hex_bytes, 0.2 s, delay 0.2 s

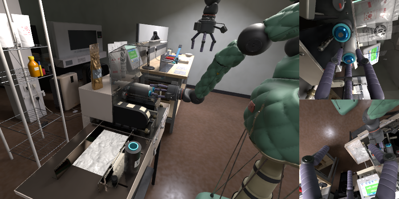R 288 93 851, 0 100 0, -31 0 -95, 102. L 41 315 790, -94 4 34, -13 -96 -24, 39. Camera 1394, 4 43 90, 100 -8 0

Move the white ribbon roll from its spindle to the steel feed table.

8068007FE8008008000007FB7F771B800800800B7C
